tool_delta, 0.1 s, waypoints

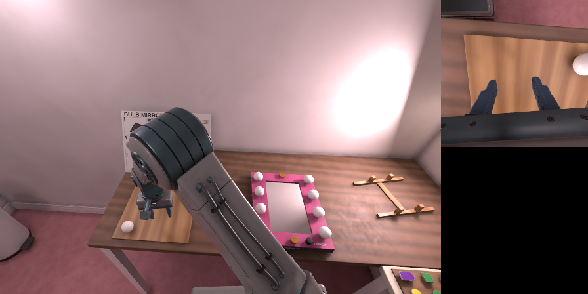R -219 692 404, 0 100 0, -100 0 -9, 54. Base. Camera 782, 0 67 75, 100 0 0

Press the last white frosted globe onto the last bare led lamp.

R504600509501500499500
